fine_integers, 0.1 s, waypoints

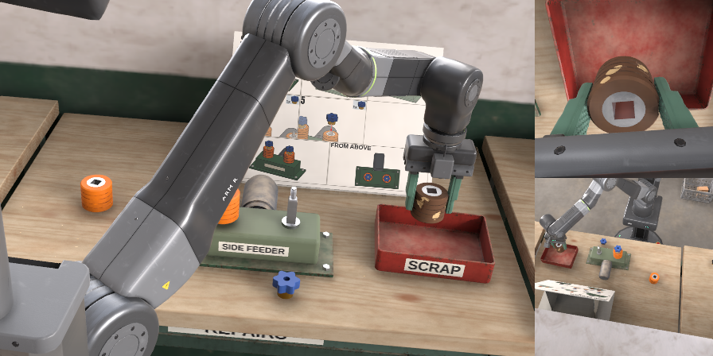R 563 -436 109, 0 0 -100, 6 -100 0, 57. Base. Camera -588 -251 833, 85 7 -52, 12 -99 6
56264,-43595,10930,-31369,-984,71,5731,0,0,0

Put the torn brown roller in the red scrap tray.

56642,-45276,4507,-31426,-1014,36,4740,0,-1,0
